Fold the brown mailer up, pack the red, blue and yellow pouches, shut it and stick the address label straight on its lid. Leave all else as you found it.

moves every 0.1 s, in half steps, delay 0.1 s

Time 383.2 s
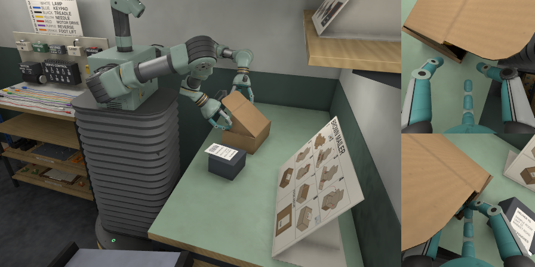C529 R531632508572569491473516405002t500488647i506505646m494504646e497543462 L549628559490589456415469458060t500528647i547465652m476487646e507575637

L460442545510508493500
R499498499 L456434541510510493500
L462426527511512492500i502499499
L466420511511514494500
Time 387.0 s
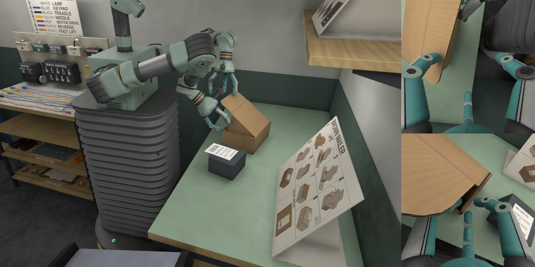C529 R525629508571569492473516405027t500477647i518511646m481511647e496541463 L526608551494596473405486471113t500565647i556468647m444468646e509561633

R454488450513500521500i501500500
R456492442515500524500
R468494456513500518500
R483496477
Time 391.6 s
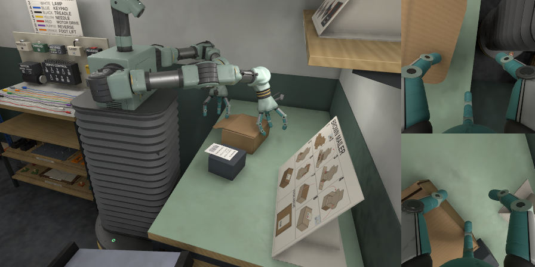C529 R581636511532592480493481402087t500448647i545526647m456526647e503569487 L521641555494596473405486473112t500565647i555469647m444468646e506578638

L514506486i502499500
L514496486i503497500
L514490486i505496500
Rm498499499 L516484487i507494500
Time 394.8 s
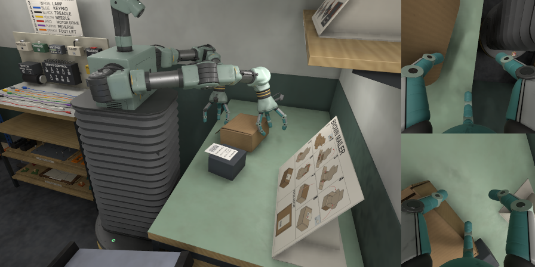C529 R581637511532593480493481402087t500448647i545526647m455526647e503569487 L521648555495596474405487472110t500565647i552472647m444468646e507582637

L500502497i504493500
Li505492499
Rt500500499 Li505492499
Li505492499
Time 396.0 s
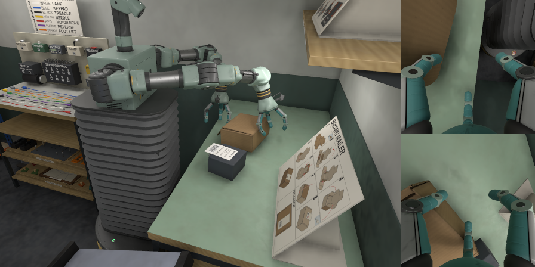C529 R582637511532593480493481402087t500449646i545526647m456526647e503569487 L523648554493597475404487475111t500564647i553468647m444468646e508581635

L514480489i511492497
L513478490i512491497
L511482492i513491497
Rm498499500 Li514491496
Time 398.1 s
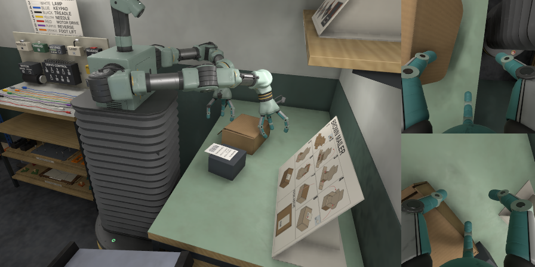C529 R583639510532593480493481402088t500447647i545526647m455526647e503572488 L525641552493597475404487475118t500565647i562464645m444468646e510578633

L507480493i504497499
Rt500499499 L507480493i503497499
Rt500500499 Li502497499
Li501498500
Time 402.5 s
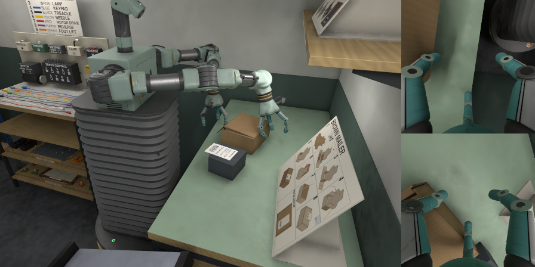C529 R583640510532593480493481402086t500449646i545526647m456526646e503572488 L520651555511598486404507472112t500565647i555468647m444468646e511580632

L496500501t500517500i525484495m485492500
Rt500498501 L493500504i525485493m488493500
L492500503500500497500i519489492
Rm497500501 L492500503
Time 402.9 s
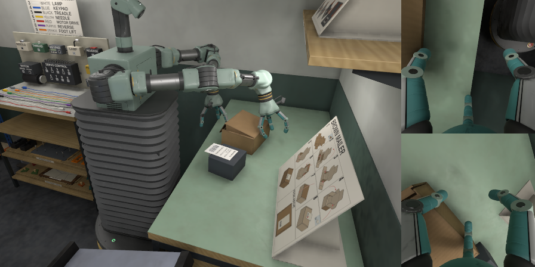C529 R583640510532593480493481402087t500448646i545526647m456526646e503572488 L519651555512598486405508471142t500581647i573456646m430460646e511580632

L490502504500500497500i506497496
R494498497500500500500 L489502506500500497500i496503503
Ri499500500 L489502506i489507506
Rt500505499i493496499m507496499 L490502504501500496500i489507506
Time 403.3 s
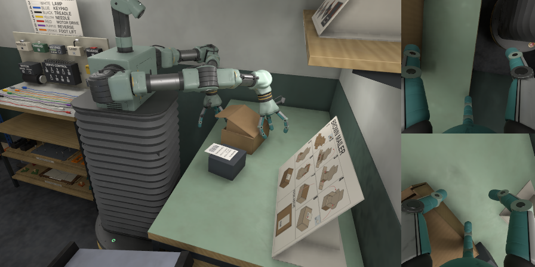C529 R583640510532593480493481402089t500447647i545526647m454526647e503572488 L518652556513598486405509471142t500582647i583452641m429459647e510580633

Rt500511498i486492498m514492498 L490502504
Rt500500499i502501501m500501500 L489502506i497502501
Rt500496500i506504501m495503500 L490502504500500497500
Rt500494501 L489502506
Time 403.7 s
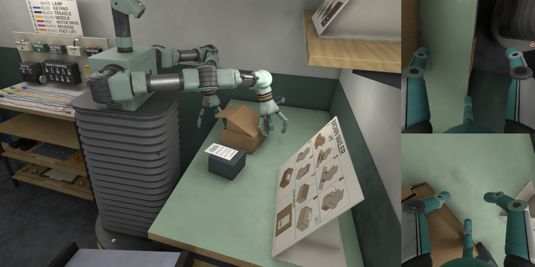C529 R583640510532593480493481402072t500454646i537521646m462522646e503573488 L517653557515598487405511471142t500582647i572458646m429459647e510581633

L490502504
L492502503501500499500
Ri501500500
hold
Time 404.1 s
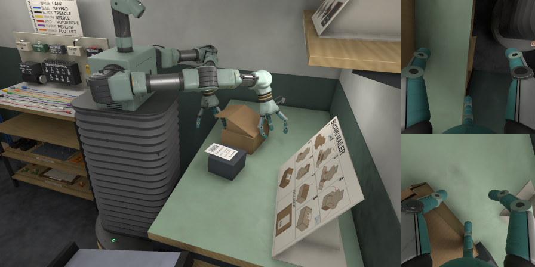C529 R583640510532593480493481402087t500448647i544526647m455526646e503573488 L516653558516598487405512471142t500582647i571459647m429459647e509581634

hold
R492492494513498496500 L489480497503500506500t500498500i498501500m502501500
R489484491526496489500 L482462496504500513500t500489500i490506500m510506500
R487478487535494485500 L476448493506500517500t500489500i490506500m510506500
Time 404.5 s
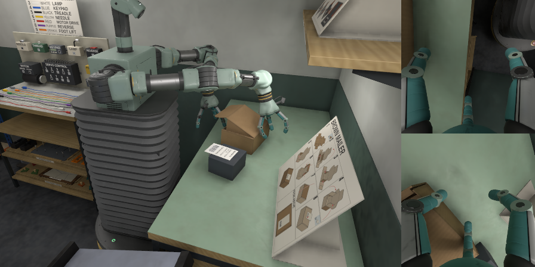C529 R583640510532593481493482402087t500448647i544526647m455526646e503572487 L515653559516598487405511471142t500581647i571459647m430459647e509581634

R486478489538492485500 L475444491507500518500t500490499i490506499m509505499
R487478490540490486500 L476444490506500520500t500493499i497502499m503502499
R487480496540488489500 L477446491506500520500i496502500m504502500
R487482499534480494500 L482448490506500520500t500497502i489507502m512507502
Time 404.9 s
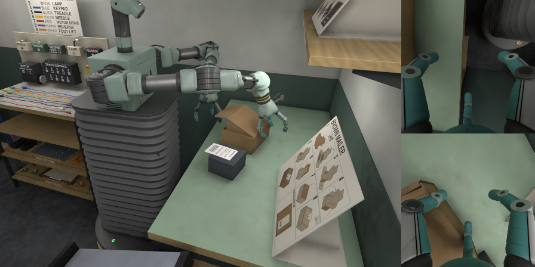C529 R582637509541591502497504400087t500448647i545526647m455526646e503566465 L511645557505599491404502472119t500568647i558466646m441466646e511576632

R486488503525472500500 L486450489507500521500t500503500i498501500m502501500
R484492504517464503500 L490452484507500521500t500499500i495503500m504503500
R484494507513462507500 L494454483507500521500t500484500i482510499m518510499
R486496508510460507500 L496456482507500521500t500498500i503498500m497498500
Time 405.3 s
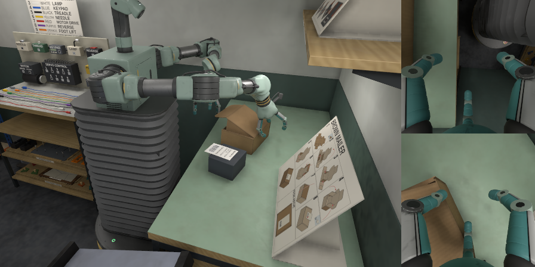C529 R580635510540589523512520403087t500448647i545526647m455526646e501569453 L508636556493600494405492471111t500567647i553469647m447469647e513571629

R486496511508460509500 L497456483507498521500
R486496511508460509500 L499460482507498521500t500508499i512493499m488493499
R484496510507462510500 L501466482506500517500
R487498510499476507500 L507478482503500511500
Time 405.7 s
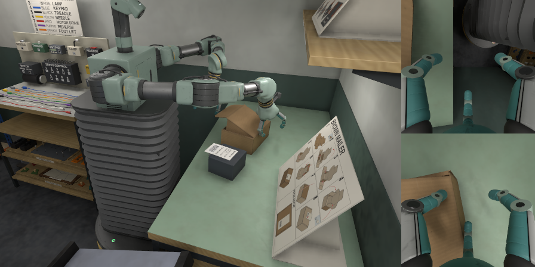C529 R578634512529589536533526409087t500448647i545526647m455526646e502573453 L508629553480598498407481470111t500564647i554469647m445468647e515567624

R490500510489492506500 L511490486
R493500507489502503500 L509498492
R494498503
R496500499497502500500
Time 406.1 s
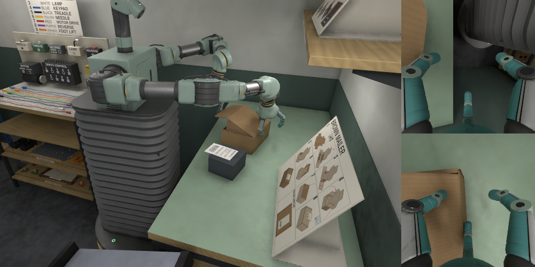C529 R576635514521591536540525412087t500448647i545526647m455526646e502573457 L510627551475597499408476470114t500565647i556468646m444467647e517565621

L499498496
R496500499
hold
Rt500501500 L499504496
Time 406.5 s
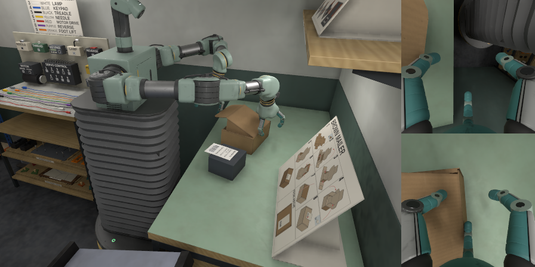C529 R576635514521591535539525411088t500448647i545526647m455526646e503572458 L510627551475597499408476470114t500565647i556468646m444467647e517566621

L500510494
L501518493
L500522494
L499524496
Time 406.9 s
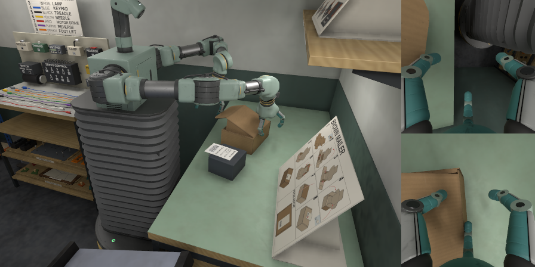C529 R576635514521591535539524411087t500448647i545526647m455526646e503572458 L510630550476597499408476470113t500565647i555468647m444467647e518567620

L497524497i502499500
Rm500500501 L499524496500500497500
L499524496499500496500i502499500
L499524496
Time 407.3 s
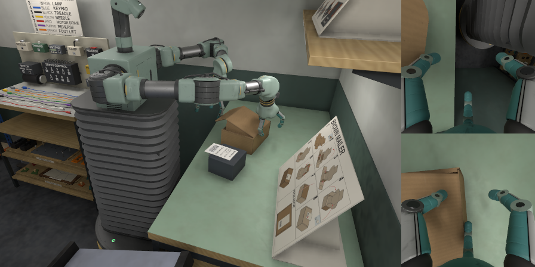C529 R576635514521591534539524411087t500448647i545526647m455526647e503572458 L510634550476597499407477470114t500565647i556468647m444467647e518569620

L499524496497500497500
L503524494497500494500
L504524493494500491500
L504522493493500490500
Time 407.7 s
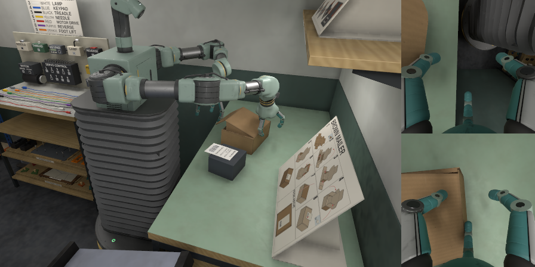C529 R576635514522591534539524411087t500448647i545526647m455526647e503572458 L511639549479598497407479470114t500565647i556468647m444467647e518573620

Rm500499499 L504522493493502490500
L506520492492502489500i502499500
Rm499499499 L506522492493500487500
L509522492493500487500
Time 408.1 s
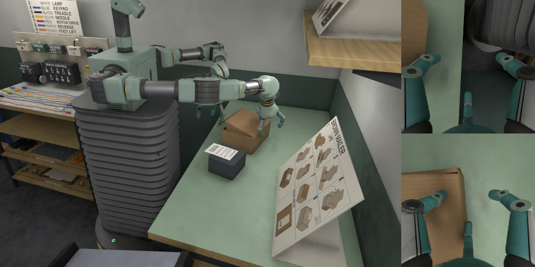C529 R576635514522591534540524411087t500448647i545526647m456526646e503572458 L512643548485599493406483472114t500565647i556468647m444467647e518575621

L509520492493500487500
L510520490492500486500i503499499
L510520490492500486500
L510518490492500486500
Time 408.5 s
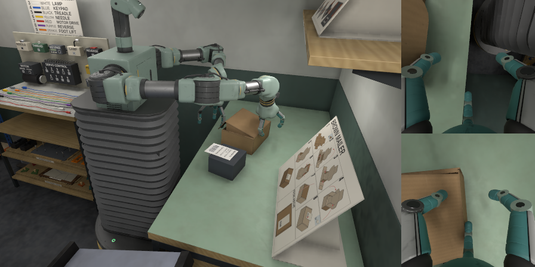C529 R576635514522591534540524411087t500448647i545526647m456526646e503572458 L514647546493599488405490472113t500565647i556468647m444467647e517578622

Rm498498501 L510516490490500487500
L507512493
hold
Li503497499
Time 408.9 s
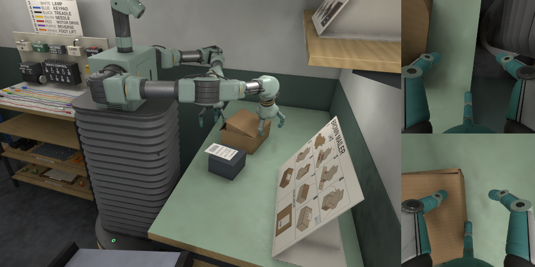C529 R576635514522591534540524411087t500448647i545526647m455527647e503572458 L516649545499599483404495473113t500565647i556469647m444467647e516581624

hold
hold
Rm499497500 L497502500500498492500t500505500i509494498m495497500
R496496499503502500500 L496504499500498486500i510493498
Rm499497499 L496508499499498482500i510493498
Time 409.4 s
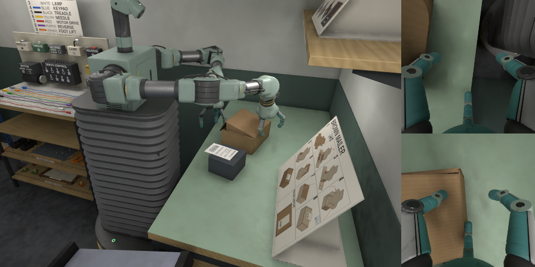C529 R576635514522591534540524411087t500448647i545526647m455527647e503572458 L516650545502599483404497472119t500568647i558467647m441466647e516581624

R496496499504500499500m499496499 L497506497497498480500i508494498
R496496499504500499500 L497508497497498477500
R494496497 L496504499499498479500
R494496497504502501500m498497500 L499496496499498484500
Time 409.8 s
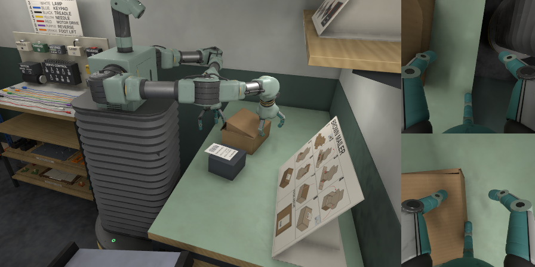C529 R576635514522591536540525412087t500448647i545526647m456526646e502573457 L517652545512598482404506471126t500570647i562463646m439465647e516582624

R496496496504502501500 L503486494i504498499
R496496496506500500500 L504478493i503499499
L507476493499502499500
R496496496504500499500 L507474493497502500500i502499499
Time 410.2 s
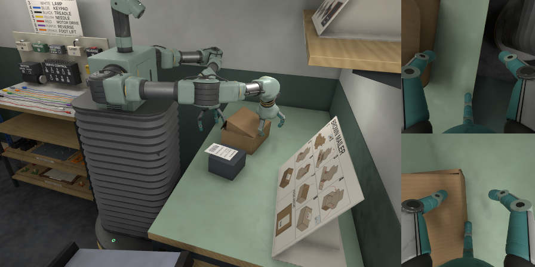C529 R576634514522590538540527413087t500448647i545526647m455526646e502573456 L517651545519596481405513470127t500570647i563463646m439465647e516582624

L507476493i502499499
L503482494499500501500i501499499
Rm498497501 Li501499500
hold
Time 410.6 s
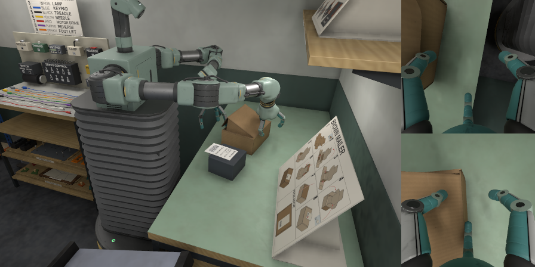C529 R576634513522589540541529413087t500448647i545526647m455526646e502574455 L518647544519596480405512471125t500570647i562464646m439465647e516580624

Li502499500
L499496499
R496498499m499497500
R494496497507500499500 L500490497500500503500i502499499
R494494494511500497500 L503484497
R494494491514500497500 L506480494501502504500
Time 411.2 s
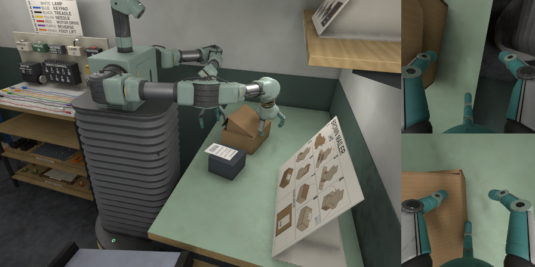C529 R576634513522589540541529413087t500448647i545526647m455526647e502574454 L518647544518596480405512471125t500570647i561465647m439465647e516580624

R494494491514500497500m499497499 L506478494501502504500
R494494491514500497500 L504478493501502504500
R494494491514500497500m498498499 L506478494501502504500
R494496494513500499500 L506478494501502504500
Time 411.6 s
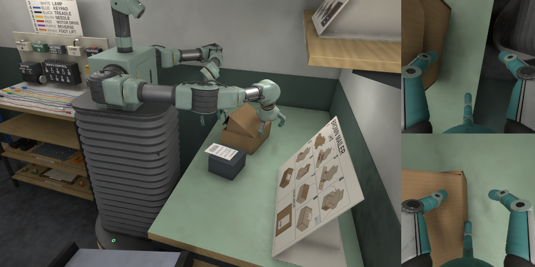C529 R576633512523584548542536417086t500448647i545526647m456525646e500577448 L520643543515597480405509472124t500570647i560466647m439465647e516577624

R494496497m498499500 L507476493501500504500
L509476492500500506500
L510476490501500507500i504497499
L511478489501500507500
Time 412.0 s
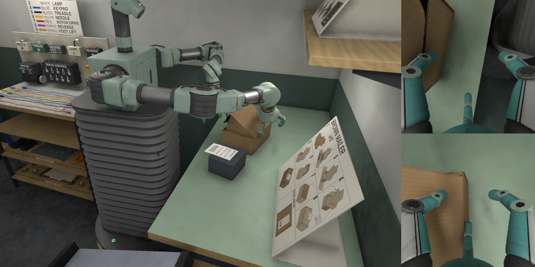C529 R576633512523582552542539418087t500448647i545526647m456525646e500578447 L521640542513597480404507472124t500570647i560466647m439465647e516575624

L514482486501500507500
Rm497498500 L517488486501500507500
L517494486501502507500
L513496487i503497498
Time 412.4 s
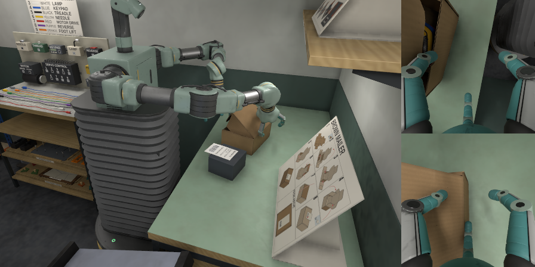C529 R576633512524582552542540419087t500449647i545526647m455526646e500578446 L524637540508598481404503473124t500570647i561465647m439465647e517573621

L506496492500500503500
Rt500499500 Li504497498
L499496499
Rm498499500
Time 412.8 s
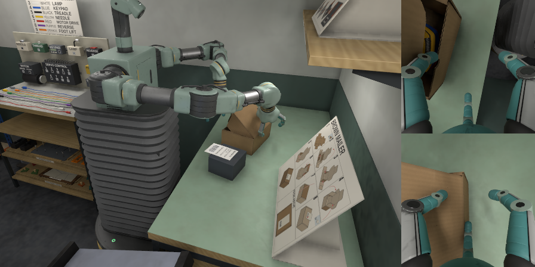C529 R576633511524582552542540419087t500448647i545526647m455526646e500578446 L525637539506598481404501473124t500570647i560465646m439465647e518573620

Li505497499
hold
R494500500494502500500 Li505496499
R497500500492502500500 L499496499501500501500i505497499
R497502500487504501500
R497504500487504501500 L499496499501502501500
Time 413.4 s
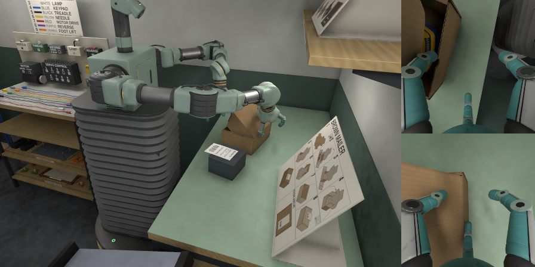C529 R576633511524583551542539418088t500448646i545526647m455526647e500577447 L525637539506598481404501473125t500570647i561464647m439465647e518573620

R497506503486504503500
R497508503486504503500
R497508503486504503500m499499501 L501496499501500501500
R497506503484504501500
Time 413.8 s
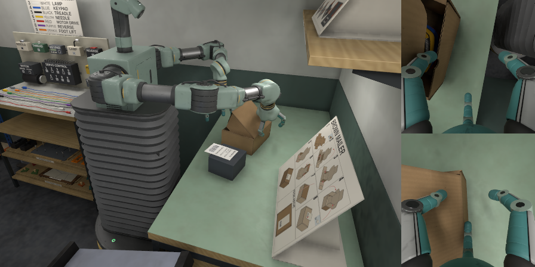C529 R576633511524586545539534414088t500447646i545526647m454526647e501575450 L525637539505598482404500474125t500570647i562464647m439465647e518573620

R499506504484502501500t500501501 L500496497501502501500i503498498
R499506504483502503500 L499496499501502501500
R499508504483502503500
R499510504483502503500m500500499
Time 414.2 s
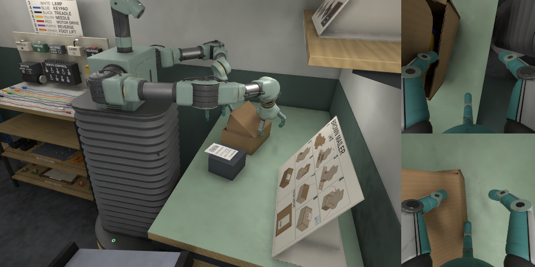C529 R576633512523590538537528412088t500448647i545526647m454525647e502572455 L525637539504598483403499474123t500570647i559465647m439465647e518573619

Rm501500499 L499496499500500500500
Li507497499
Rm501501500 Li507496499
Li508496499
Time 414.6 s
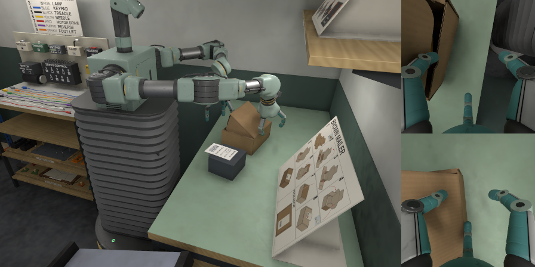C529 R577633512522591534536525410087t500448647i545526647m455525647e502571457 L525637539503599483403498474123t500570647i559466647m439465647e518573619

hold
Li507496498
L501496499i507496497
R496514504492498500500 L503496500500500500500
L503494503i508496497
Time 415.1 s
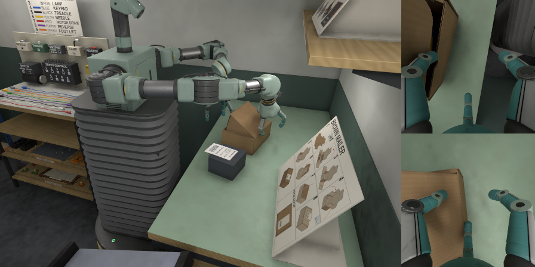C529 R577633512522591534536525410087t500448647i545526647m455526647e502571457 L525637539503599483403498474124t500570647i560465647m439465647e519573619

R496516504489498500500 L506494506
R496516504489500500500 L504494507500500500500
R496518504489500500500 L507492507501498501500i507494497
R497518506489500500500 L507492507i507493497
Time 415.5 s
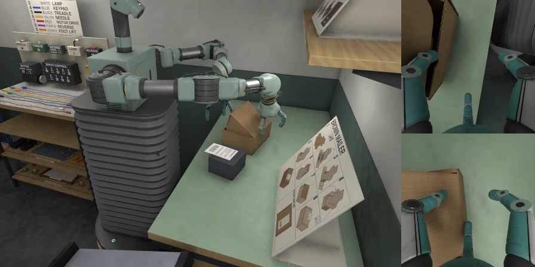C529 R577633512521592533537524410087t500448647i545526647m455526647e503571458 L525637540502599484403498475124t500570647i561467647m439465647e518572619

R499520504489500500500 L507492507
R496518504487498501500 L506494506500498500500i508492497
R494518503489498500500 L504494504i508492497
L503494503i508491497
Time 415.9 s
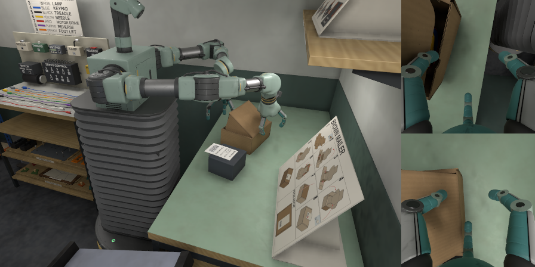C529 R577633512521593531536522409088t500448647i545526647m455526647e503571461 L526637541500599485403497475124t500570647i561467647m439465647e518572619

hold
hold
R496510501 Li505495498
Rt500499500 Li504496498
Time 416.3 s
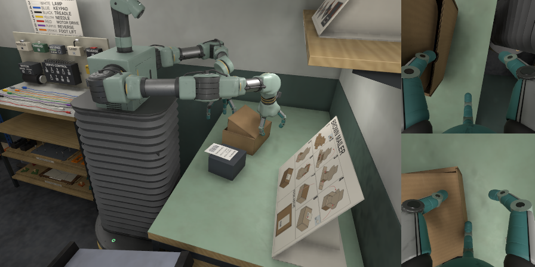C529 R577634512520593529536520409087t500449647i545526647m455526647e503571461 L526636542501599485403497474126t500570647i563463646m439465647e518571620

hold
Rm500499500 Li503496498
Li503497499
L494496503
Rt500498501 L487496507i503497499
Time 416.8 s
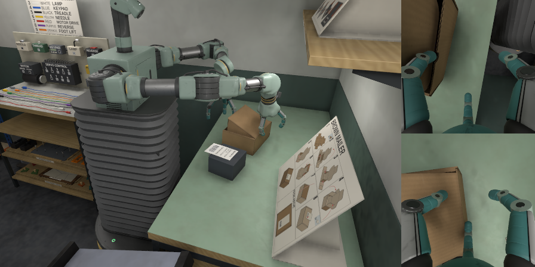C529 R577634512521593529536520409087t500449646i545526647m455526647e503571462 L526636542501599485403497474126t500570647i562464646m439465647e518571620

L482494510500496500500
L477494511
L477490511i503498499
L477484511500498503500i499502500
